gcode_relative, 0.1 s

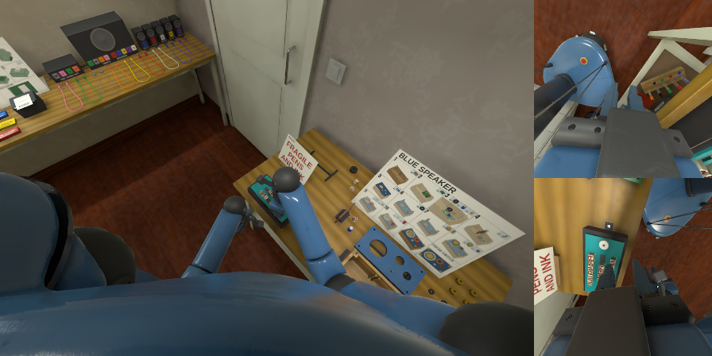R 395 13 919, 2 1 -100, -96 28 -1, 34. L 355 167 753, 0 0 -100, 93 -36 0, 20. Base. Camera 97 12 1642, 50 9 -86, 17 -98 0

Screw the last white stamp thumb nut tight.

M2
